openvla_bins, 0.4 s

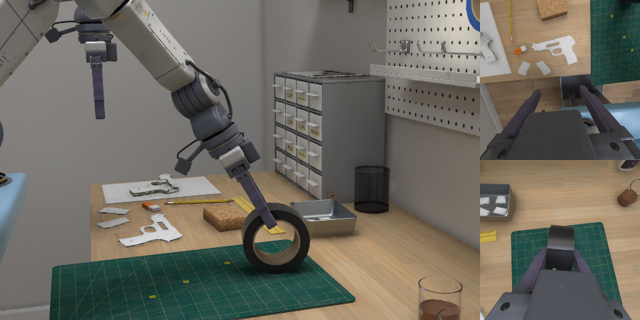R 48 97 1070, 50 84 20, 6 19 -98, 48. L -285 -100 1254, 2 98 20, 23 19 -95, 80. Camera 409, -2 -98 -20

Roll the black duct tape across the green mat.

96 139 128 131 133 103 143 128 128 128 128 128 128 255
